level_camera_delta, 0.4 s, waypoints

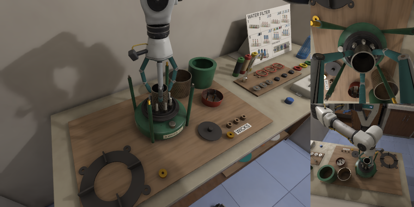R 1 352 426, 0 100 1, -4 -1 100, 59, tips 0 -34 199, 32 19 200, -31 19 199. Camera 1322, -3 69 72, 100 5 0

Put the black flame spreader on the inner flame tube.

R500463500500502500513t500492500i505502500m494503500
